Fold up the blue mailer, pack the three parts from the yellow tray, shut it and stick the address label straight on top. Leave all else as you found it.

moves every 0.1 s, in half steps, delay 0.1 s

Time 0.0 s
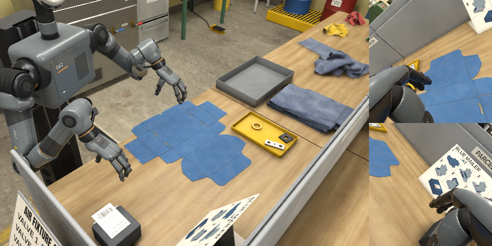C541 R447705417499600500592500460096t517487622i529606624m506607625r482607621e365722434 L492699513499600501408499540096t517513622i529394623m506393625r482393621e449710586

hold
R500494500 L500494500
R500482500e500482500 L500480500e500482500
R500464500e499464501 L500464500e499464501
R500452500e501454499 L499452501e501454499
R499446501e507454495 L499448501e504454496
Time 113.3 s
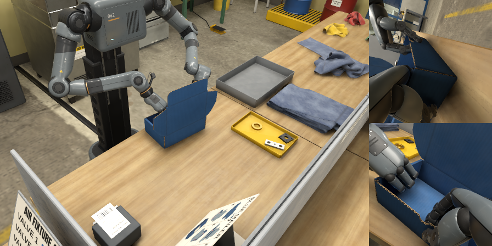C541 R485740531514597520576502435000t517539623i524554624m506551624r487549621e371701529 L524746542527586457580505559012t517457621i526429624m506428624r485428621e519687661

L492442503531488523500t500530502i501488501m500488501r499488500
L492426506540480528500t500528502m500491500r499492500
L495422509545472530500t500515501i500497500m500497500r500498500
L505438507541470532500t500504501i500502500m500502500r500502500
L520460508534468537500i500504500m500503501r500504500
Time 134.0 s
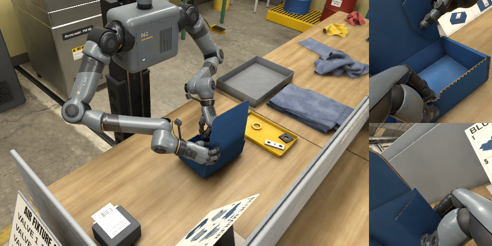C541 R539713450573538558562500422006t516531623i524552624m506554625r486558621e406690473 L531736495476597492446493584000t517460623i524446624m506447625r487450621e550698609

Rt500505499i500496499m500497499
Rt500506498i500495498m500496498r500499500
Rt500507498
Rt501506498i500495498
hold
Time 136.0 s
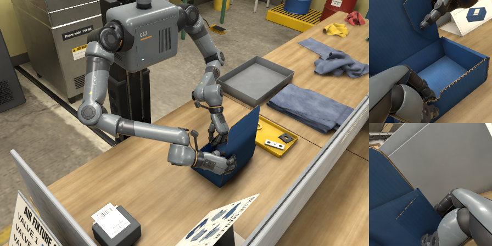C541 R555717442567538564569500427005t516531623i524551624m506554624r487556621e425685464 L543740486477597490439493579000t517460623i524446624m506448624r487451620e551698602

R500500506500498500500t501502500i500498500m500499500r500499500
R500502506500496500500t500500499i500500499m500499500r500500501
R502502507500496500500t500499500i500501500m500501500r500501500
R502500507500496500500t500498500i500502500m500502500r500502500
R500500508500494500500t500498500i500502500m500502499r500503500
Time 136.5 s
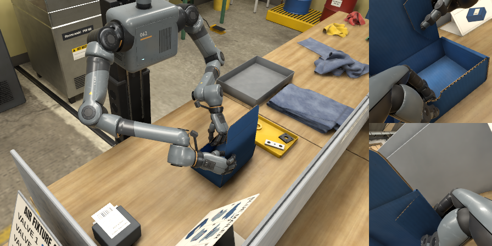C541 R554717442566537565571500429009t515529623i524553625m506556625r486558622e425686464 L543740486477597490439493579000t517460623i524446624m506448624r487451620e551698602

R500502508500494500500t500496500i500503499m500503499r500504500
R502502507501496501500t501490500i501516499m500512499r499511500
R502502504501498501500t502484500i502525499m500518499r498517499
R497500500t502478500i503528498m500523499r498518498
R494498495t502480499i501514500r499511499
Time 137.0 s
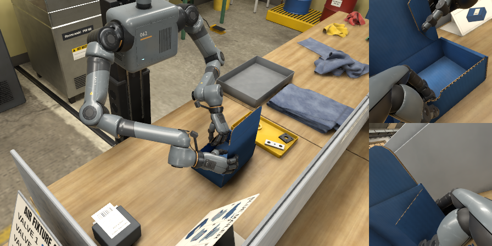C541 R554717444563537568573500432042t516515623i526575624m506572624r485573621e426686464 L543740486477597490439493579000t517460623i524445624m506448624r487451620e551698602

R487498488t502486499i500502501m500506501
R479498478t501496499m500499501
R472496472t499506501
R467494468t499508501
R460488461497498503500t499507501
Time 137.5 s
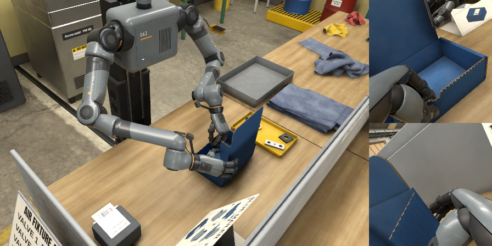C541 R548716438563537568573500432062t517502623i527581625m506581625r484581621e422685464 L543740486477597490439493579000t517460623i524445624m506448624r487451620e551698602

R454482456495498506500t500505500
R464486468t500505500
R484494488499500501500t500505500e486490495
hold
hold
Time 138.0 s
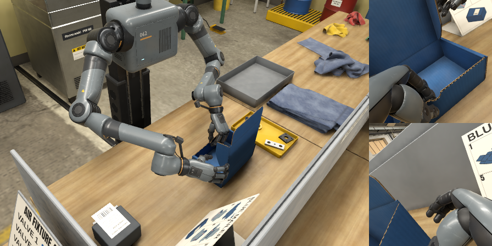C541 R540713430562540567574500432054t517511623i527581625m506581625r484581621e418682462 L543740486477597490439493579000t517460623i524445624m506448624r487451620e551698602

R504502504
hold
hold
R503502500
hold
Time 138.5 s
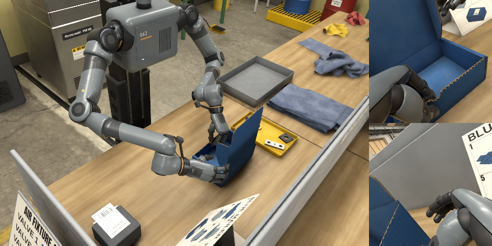C541 R540713430562541568574500432053t517512623i527581625m506581625r484581621e419682462 L543740486477597490439493579000t517460623i524445624m506448624r487451620e551698602

hold
hold
R480500507488498508500 Lt502481492i499510496m500504498r500503499
R460500512478494515500 Lt500496499i500502500m500501500r500501500
R450498514474492520500 Lt500501500i500499500m500499500r500499500
R448498515473492521500 Lt500501500i500499500m500499500r500499500
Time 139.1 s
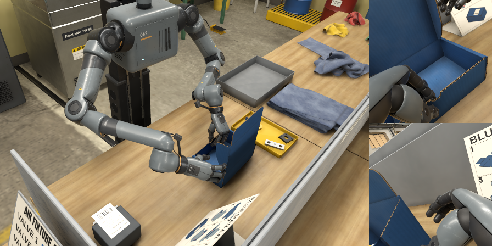C541 R533713431555554563576499435053t517512623i527581625m506581625r484581621e411677460 L543739486477597490439493579000t517462624i524444625m506447625r487451621e551698602

R446498515471492523500 Lt500501499i500498499m500498499r500497500
R446500518470492524500 L501500501t500502500i500498500m500497500r500497500
R447498517471490523500 L496482502497498497500t500506500i501493500m500492500r499490500
R447502517471490523500 L493460502496496496500t500512500i501488500m500488500r499485501
R451502515473492521500 L493440505491496498500t500516500i501484500m500488500r498482500e505498494
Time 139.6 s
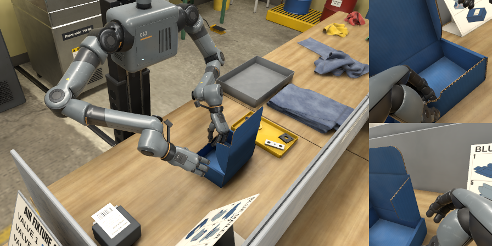C541 R517713434537580548581498442053t517512623i527581625m506581625r484581621e398664459 L542735486479597488437496578014t517469624i525437624m506439624r486440621e551698602

R455500516475492518500 L502428513487496499500t500515500i501485500m500487500
R460500515478492518500 L540442539483498506500i501491500m500488500r499490500
R464500513480494517500 L580466567482502516500r499492500
R471500514482494514500 L602484581485504519500
R478500512486494512500 L609492583491502516500
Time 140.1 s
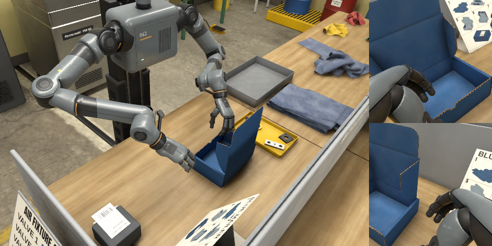C541 R506713436522592533584499446053t517512623i527581625m506581625r484581621e390656460 L552722495472593476437501578044t517483624i526422624m506423624r485424621e555691620

R489502506 L610498570497500506500e528436561
R497504500499500501500 L610504554503500497500
L617508544508500491500
L624510536512498487500
L628510532515496484500
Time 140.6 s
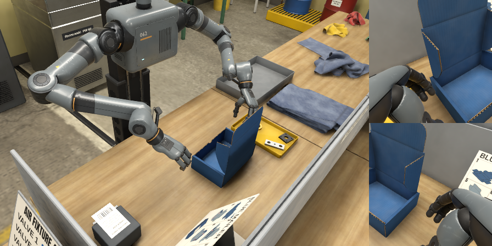C541 R503713437518594529585500448053t517512623i527581625m506581625r484581621e389654461 L582722511472593477437500578045t517484624i526422624m506422624r485422621e563674631

L629512528516496482500
L629512522516498479500
L627512518516498479500
L620512514516496479500
L610514513515496481500
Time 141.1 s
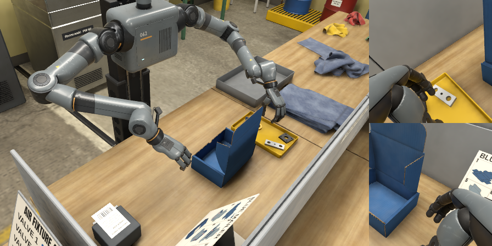C541 R504713437518594529585500448053t517512623i527581625m506581625r484581621e389654461 L620725518490599492435500576045t517484624i526422624m506422624r485422621e570670622

R502502504 L596512514513498482500
L576510512512498487500
L543506506
L514504502
hold
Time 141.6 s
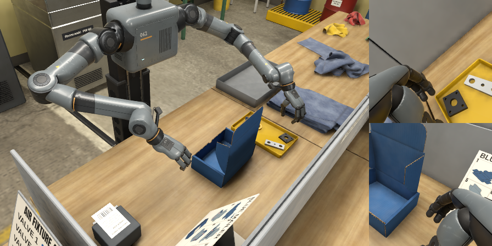C541 R504713437518594529585500448053t517512623i527581625m506581625r484581621e389654461 L636727520499600500434499575045t517484624i526422624m506422624r485422621e573669615

hold
hold
hold
Lt500501500i500499501m500501500
Lt500507501i501492502m500509497r501506499
Lt500517501i502483502m500525481r502525487
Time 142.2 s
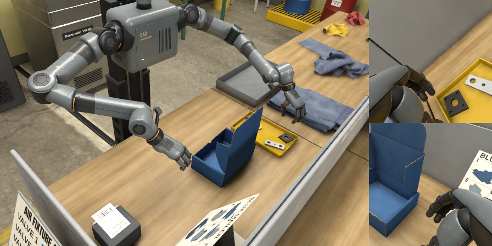C541 R504713437518594529585500448053t517512623i527581625m506581625r484581621e389654461 L636727520500600500434500575046t517484624i526421625m506423624r485422621e573669615

Lt500523499i502477499m500531462r502535468
Lt500521498i502482497m500521458r502529455
Lt500514497m500508476r500511464
Lm500503491r500502479
Lm500500495
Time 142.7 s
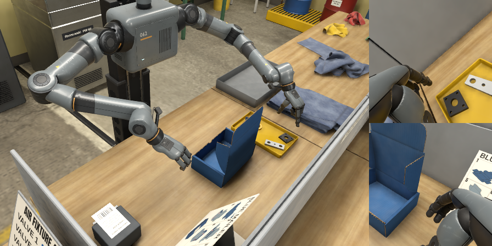C541 R504713437518594529585500448053t517512623i527581625m506581625r484581621e389654461 L636727520500600500434500575070t517512622i529395624m506456579r487459572e573669615

Lm500500496
L504524501t500491502i500505501r500500499
L504560501t500491502i499511501
L501568501i499507501
L501538501i500505500
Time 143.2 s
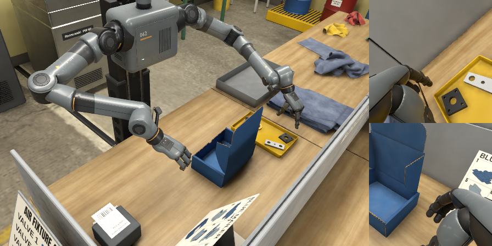C541 R504713437518594529585500448053t517512623i527581625m506581625r484581621e389654461 L636736520499600500434499575059t517505623i528404625m506456575r487460567e572673613

hold
Lt500501500
Lt500497501i500506501m500500499r500500499
Lt500501499i500500499m500500499
L501506499501500501500t500499500i500502500
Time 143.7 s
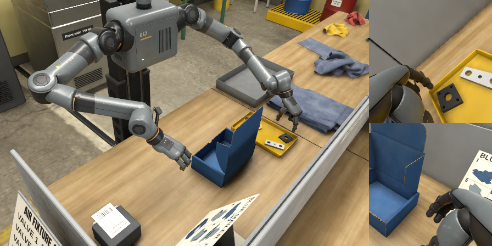C541 R503713437518594529585500448053t517512623i527581625m506581625r484581621e389654461 L636737520500600500434500575054t517503625i528409626m506456575r487460567e572674613

L501520482512504508500t500489501i499511500m500500498r500500498
L497530465520506513500t500498499i500498500m500500501r500500501
L497532468516504512500m500500501r500500501
L499532483509502505500
L500528497
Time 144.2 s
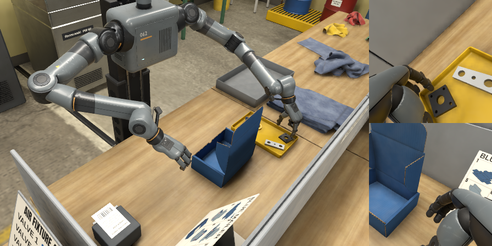C541 R504713437518594529585500448053t517512623i527581625m506581625r484581621e389654461 L635742515492599511437486576051t517500624i528407625m506456575r487460567e574675601

L500522503
L500518508
L496514510
L492512515
L488512522
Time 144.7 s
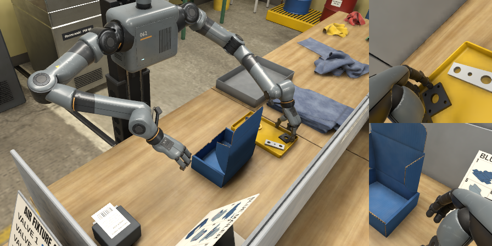C541 R503713437518594529585500448053t517512623i527581625m506581625r484581621e389654461 L634746515493599511437487576055t517501623i528404624m506456575r487460567e573676602

L487512526i500504501
L487512526e500494524
L491512519i500506501
R504502501
L500512506i500506501
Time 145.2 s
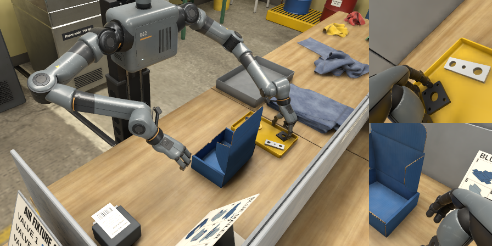C541 R503713437518594529585500448053t517512623i527581625m506581625r484581621e389654461 L632746520493599510437488576055t517501623i528403624m506456575r487460567e572675607

Li500506501
L500510506t500496500i499507501
L504500501t500493496i499508499
L507488495t500493495
L511488491497500500500t500495494i500506494
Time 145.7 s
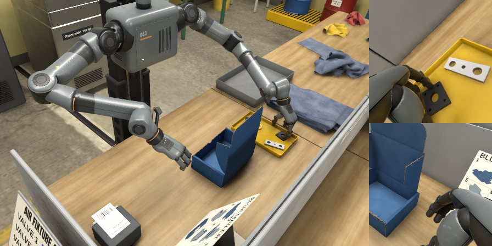C541 R504713437518594529585500448053t517512623i527581625m506581625r484581621e389655461 L632745520493599511437487576045t517495621i528410624m506456575r487460567e573674606

L509492490493498496500t500497500i500504499
L505504494487496491500t500490500i499511498m500500498r500500498
L504508498482496487500t500499500i500501500m500499500r500501500
L503508500487498491500t500494498i500506498m500500499r500500499
L503506500494500497500t500490498i499509498m500500497r500500497
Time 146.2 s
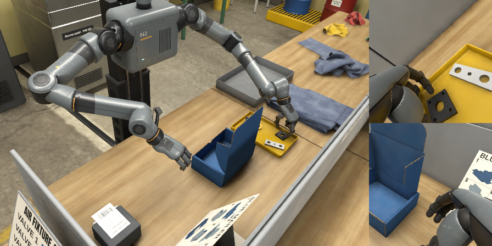C541 R504713437518594529585500448053t517512623i527581625m506581625r484581621e389654461 L634744517500600501434499575034t517488619i527419621m506456574r487460566e571677610

Lt500488498i499512498r500500497
Lt501493499i500506499m500500497r500500497
Lt500499500i500501500m500500497r500500497
Lt500501499i500499498m500500497
Lt500503491i501496492m500500505r500500505
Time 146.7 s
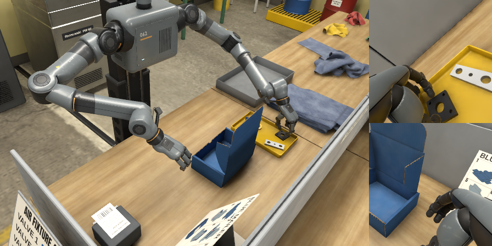C541 R504713437518594529585500448053t517512623i527581625m506581625r484581621e389654461 L634745517500600500435500576018t518477617i526429619m506456569r487460561e571677609

Lt500509492i501491492
Lt499512502i501487502
Lt499512507
Li500494505
Li500498502
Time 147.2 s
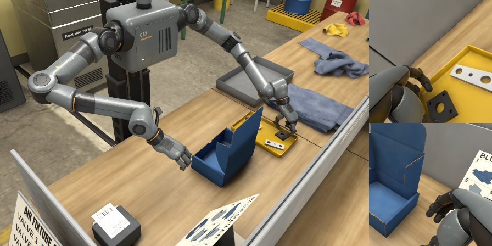C541 R504713437518594529585500448053t517512623i527581625m506581625r484581621e389654461 L634745517500600500435500576039t517491616i527415618m506456575r487460567e571677609

L503506500500496500500t500503503i500498503
L503510497500492500500i500498503
L504512496500492500500
L504510496500492500500
hold
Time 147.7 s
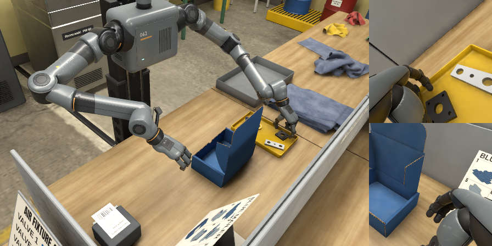C541 R504713437518594529585500448053t517512623i527581625m506581625r484581621e389654461 L634746516500600500430500572043t517494620i527413621m506456575r487460567e570679608

hold
hold
L503514503
L503522503
L503524500
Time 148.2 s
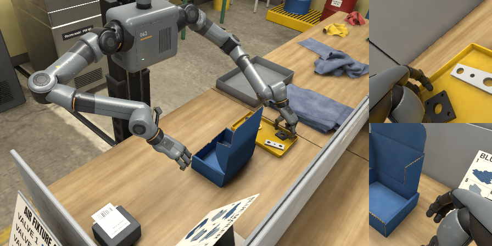C541 R504713437518594529585500448053t517512623i527581625m506581625r484581621e389654461 L634749516500600500430500571043t517494619i527413621m506456575r487460567e569680607

L503522500
L501514501
hold
hold
Lt501500501
L500512503t501497498i500503496
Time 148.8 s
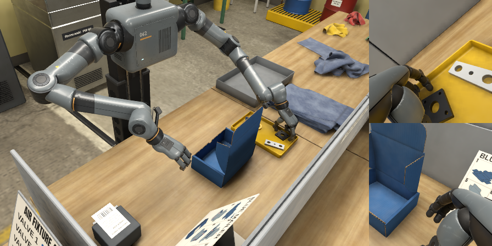C541 R503713437518594529585500448053t517512623i527581625m506581625r484581621e389654461 L634750516500600500430500571044t516495619i527413621m506456575r487460567e569680606

L500514503t501494493i500505493
L500516503i500505493
L501514501500498500500t500496493i500504493
L501510501t500495494i500505494
L501510501499498499500t500495496i500505497
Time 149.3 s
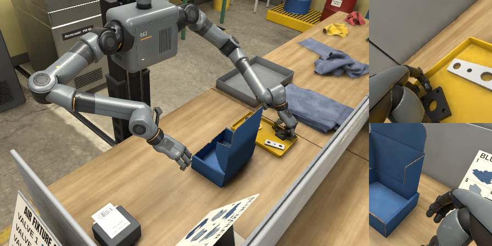C541 R504713437518594529585500448053t517512623i527581625m506581625r484581621e389654461 L634752516500600500429499571032t517487610i527421610m506456575r487460567e569681605

L503510503i500501499
L503506503500498500500t500496501i500505500m500500499r500500499
L503506500t500491500i499510498m500500497r500500497
L503506500t501487499i499515496
Li499513496m500500497r500500497
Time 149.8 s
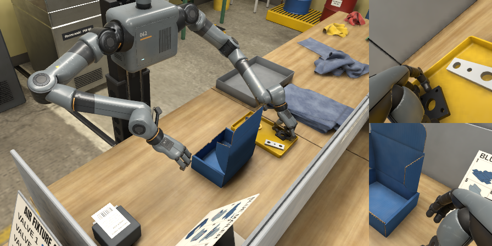C541 R504713437518594529585500448053t517512623i527581625m506581625r484581621e389654461 L634752516500600500428500570029t517485609i527423610m506456572r487460564e568682605

Lt502486498m500500497r500500497
Lm500500497r500500497
Lm500500497r500500497
Lm500500497r500500497
hold
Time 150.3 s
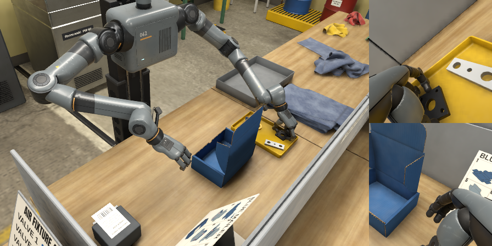C541 R504713437518594529585500448053t517512623i527581625m506581625r484581621e389654461 L634752516500600500428500570029t517485609i527423610m506456568r487460560e568682605

L501498501m500500497r500499498
L501486501
L503464503
L501444501m500499498r500499499
L494440503
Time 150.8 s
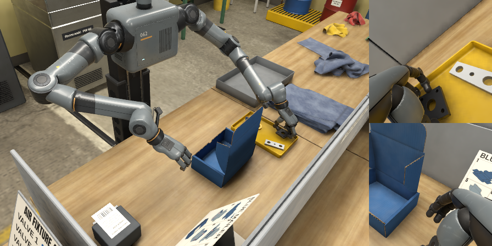C541 R504713437518594530585500448053t517512623i527581625m506581625r484581621e389654461 L634745516500600500428500570029t517485610i527423610m506456564r487459558e569679608

L482448505499502501500
L457460509499506501500
L428466513500510500500e494484551
L402470516500512500500e489484557
L385470517500514500500
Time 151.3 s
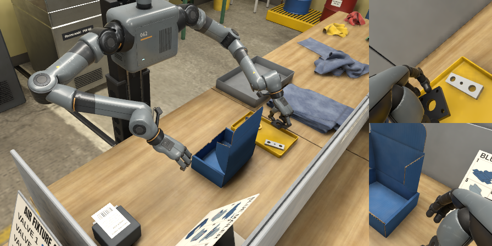C541 R504713437518594530585500448053t517512623i527581625m506581625r484581621e389654461 L616733518501600500434501575029t516485610i527423610m506455563r487458557e568675620

L375474513501516501500
L374480508500518503500
L375484498500520503500
L378488489500522503500
L391490474500522500500
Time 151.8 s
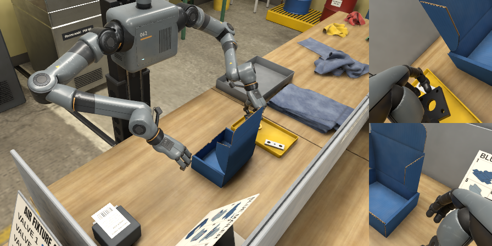C541 R504713437518594529585500448053t517512623i527581625m506581625r484581621e389654461 L585728518500600500446500584029t516485610i527423610m506455563r487458557e563674630

L407494459500524500500
L422498437500530503500
L431504421500534503500
L435506408500540500500
L434506403500544500500
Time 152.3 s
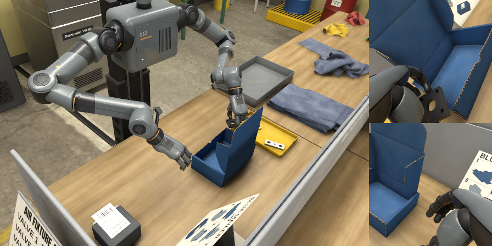C541 R504713437518594529585500448053t517512623i527581625m506581625r484581621e389654461 L562728498500600500477500597029t516485610i527423610m506455563r487458557e566681615

L440506405499540501500
L446508411499532501500
L458518424499520501500
L470530438e486516426
L482548451
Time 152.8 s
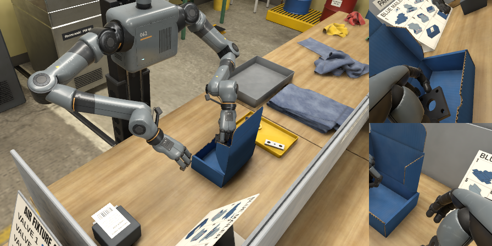C541 R504713437518594529585500448053t517512623i527581625m506581625r484581621e389654461 L550732478500600501497499600029t516485610i527423610m506455563r487458557e566685592

L490562461
L496570478
L505566491
L508556500
L504542501
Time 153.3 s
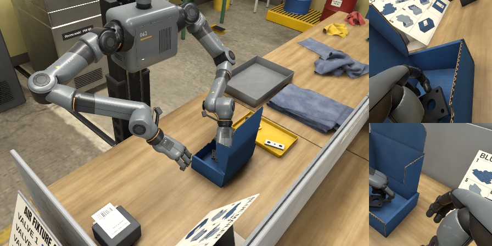C541 R504713437518594529585500448053t517512623i527581625m506581625r484581621e389654461 L549748471499600500497500600029t516485610i527423610m506455563r487458557e561690585

L503530503
L501520501
L501512501
hold
hold
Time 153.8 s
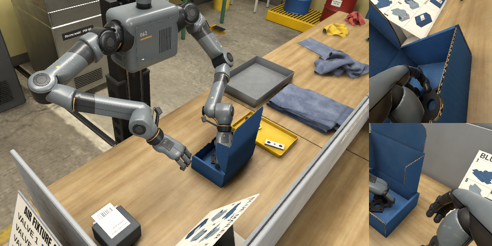C541 R504713437518594529585500448053t517512623i527581625m506581625r484581621e389654461 L550752471500600500497500600029t516484609i527423610m506455563r487458557e560691585

Lt503490498i499509497r500499499
L503500503t501497499i500503499r500499500
L503498503t500501501i500499500r500501500
L501496501t499501502i500499500r500501501
L500494503t499501503i500499501
L500492503t500502504i500498502
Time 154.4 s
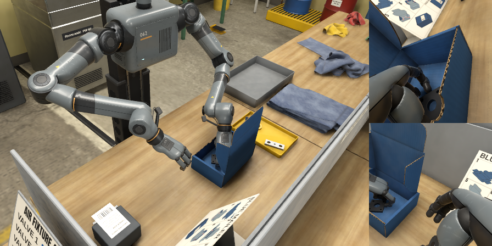C541 R504713437518594529585500448053t517512623i527581625m506581625r484581621e389654461 L550751471500600500497500600032t516487611i527422610m506455563r487458557e560691585

L501494501t500505507i500493508m500501502r500500501
L501494501t500509511i500491514m500501505r500501505
L501496501t500509508m500500506r500502506
Lt501508504m500500506r500501506
Lt501507501i500498501m500500506r500500504
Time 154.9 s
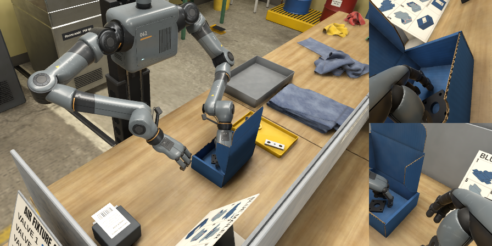C541 R504713437518594529585500448053t517512623i527581625m506581625r484581621e389654461 L550749471500600500497500600046t516496623i527411624m506456570r487460564e560690585

Lt502503500m500501505r500500503
L502504504
L500488503
L500466503500502500500
L499446504500504500500
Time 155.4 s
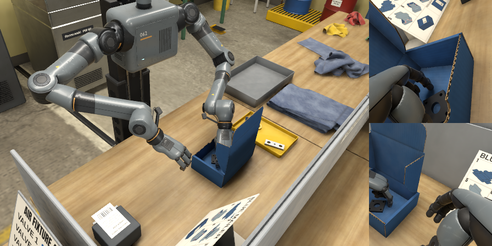C541 R504713437518594529585500448053t517512623i527581625m506581625r484581621e389654461 L550746471500600500497500600049t518498623i528409625m506457574r487460566e562689586

L498434511500506500500t499500500
L506420532e532468518
L520414556
L535438578500494500500
L548468593500482500500
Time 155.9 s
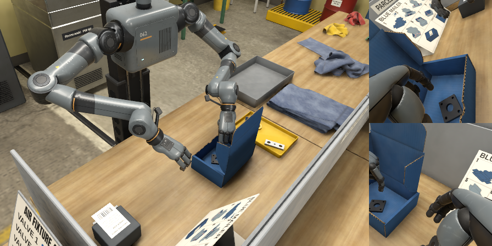C541 R504713437518594530585500448053t517512623i527581625m506581625r484581621e389654461 L553726482500600500498500600049t517498623i528409625m506457574r487460566e569682597

L562488605501466501500
L570496610501454501500
L573500607501452501500
L574502597500460500500
L574506576
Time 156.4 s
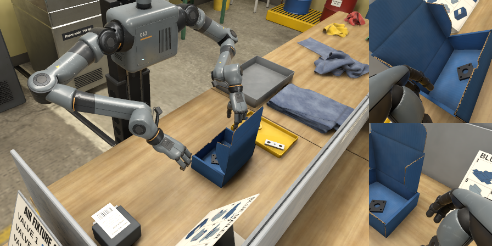C541 R504713437518594529585500448053t517512623i527581625m506581625r484581621e389654461 L570723509500600499463501593049t517498623i528409625m506457574r487460566e566676624

L577514549501500501500
L594526518503520500500
L613534492501536499500
L623538474500544500500
L626538466500546500500
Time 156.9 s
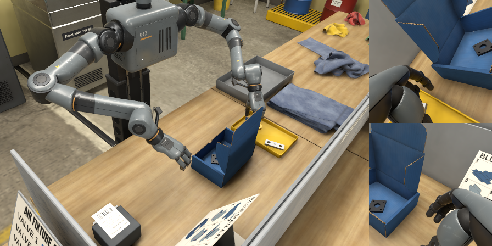C541 R504713437518594529585500448053t517512623i527581625m506581625r484581621e389654461 L600731511500600500487500599049t517498623i528409625m506457574r487460566e572665622

L614536460500544500500
L606534461500542500500
L592530464499538499500
L579526472499532499500
L564524480500524497500
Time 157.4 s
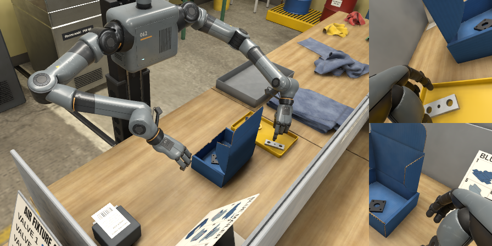C541 R504713437518594529585500448053t517512623i527581625m506581625r484581621e389654461 L623738502499600500520501598049t517498623i528409625m506457574r487460566e577668592

L538516491501514499500
hold
hold
hold
hold
